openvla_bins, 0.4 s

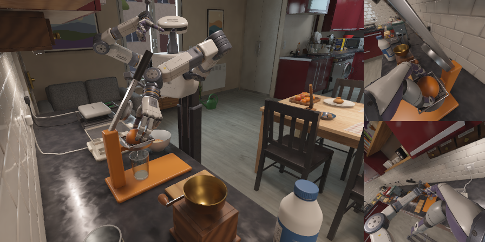R -143 -448 1044, 69 58 -44, -70 37 -61, 96, tips 15 -12 123, 21 106 124, 4 106 125, -13 107 122, -28 104 102. L -156 44 732, -42 90 11, -45 -31 84, 59, tips 16 -10 125, 24 -83 126, 7 -84 125, -10 -43 56, -22 -42 51. Base. Camera 516, -3 -92 -39

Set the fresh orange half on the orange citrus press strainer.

128 128 128 128 128 128 255 128 128 128 128 128 128 128 128 128 128 128 128 128 128 128 128 122 125 128 128 128 178 127 144 129 128 120 128 128 117 129 128 128 128 128 128 128 128 128 128
